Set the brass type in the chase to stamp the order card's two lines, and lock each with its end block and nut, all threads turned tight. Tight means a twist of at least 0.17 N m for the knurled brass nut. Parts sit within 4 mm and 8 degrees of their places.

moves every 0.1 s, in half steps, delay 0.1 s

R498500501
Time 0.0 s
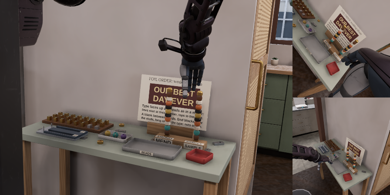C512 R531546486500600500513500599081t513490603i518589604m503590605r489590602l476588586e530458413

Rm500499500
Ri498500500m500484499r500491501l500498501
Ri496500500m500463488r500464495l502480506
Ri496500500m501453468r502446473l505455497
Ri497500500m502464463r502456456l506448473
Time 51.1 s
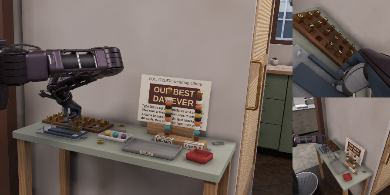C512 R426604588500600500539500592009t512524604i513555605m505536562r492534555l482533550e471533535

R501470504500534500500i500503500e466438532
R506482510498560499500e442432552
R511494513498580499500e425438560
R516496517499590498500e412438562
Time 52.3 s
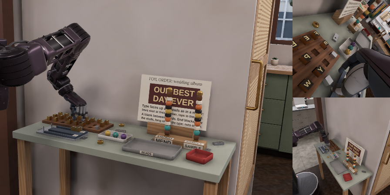C512 R434602596500600500593500464016t512520604i513559605m505536562r492534555l482533550e438516557

R499504502500530500500
hold
hold
hold
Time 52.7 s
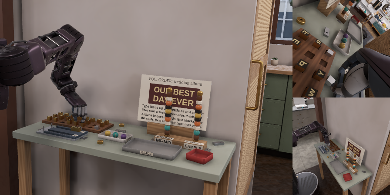C512 R434603597500600500585500447016t512520604i513559605m505536562r492534555l482533550e432518560

hold
hold
R498512491518506488500t500503500i500497500e504500499
R496524486531510480500t501509498i501492498m500500499r500500499l500500499e509506498
R495532488528508481500t500505499i500496499m499500500r499500500l501500500e513520499
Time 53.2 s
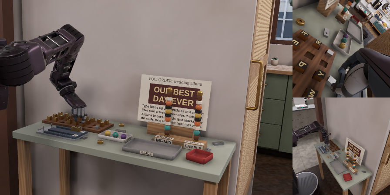C512 R434604596504600506584500445014t512521604i513558605m505536562r492534555l482533550e432518560

R497532495t500499500i500501500m500500501e514534502
R499528498m500500501r500500501l500500501e515532500
R498522499i500502501e510528501
R498512499
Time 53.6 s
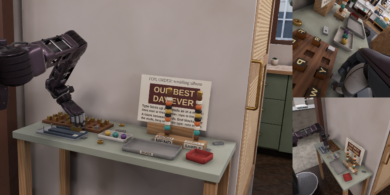C512 R434610596510598515582500443011t512523604i513557605m505536562r492534555l482533550e435523560

R498504499
hold
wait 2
Rt500504500i500495500
hold
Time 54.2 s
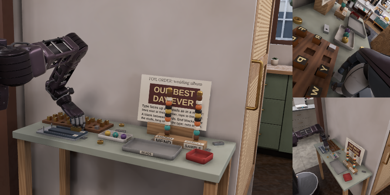C512 R434611596510598515582500443012t512522604i513557605m505536562r492534556l482533550e435525560

Rt500504500i500495500
Rt500503500i500496500
Rt500503500
Rt501505499i501493498m500500499r500500499l500500499
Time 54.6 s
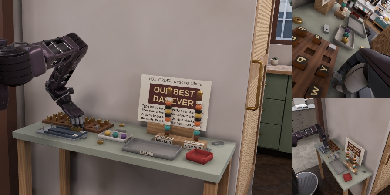C512 R434611596510598515582500443005t513526604i513551606m505536562r492534556l482533550e435525560

Rt501511496i502487495m500500497r500500497l501500498
Rt502516494i503483493
Rm500500497l501500498
Rt502516494m500500497r500500498l501500498
